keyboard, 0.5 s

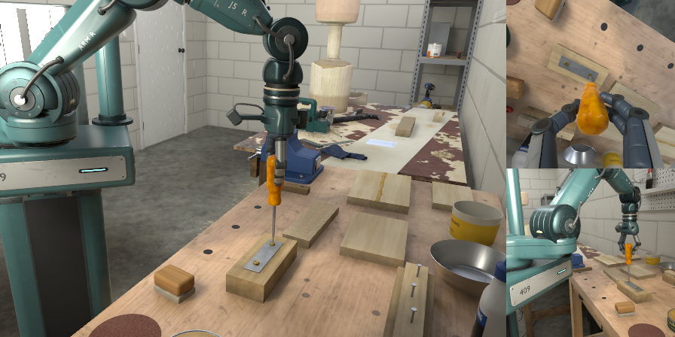R 50 238 653, 0 100 0, -6 0 100, 19, tips 0 -17 121, 10 18 123, -10 15 123. Camera 417, 1 33 94, 100 -3 0

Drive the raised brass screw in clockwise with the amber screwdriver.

> f1 x15
